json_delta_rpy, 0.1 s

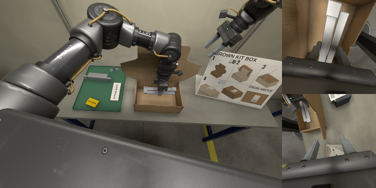R 669 -206 324, -8 42 -91, 98 19 0, 60. L 497 -7 142, -1 0 -100, -98 -19 0, 45. Base. Head 14 59. Camera 117 13 695, 51 12 -85, 23 -97 0

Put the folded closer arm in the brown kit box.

{"left": {"grip": 0.32}}
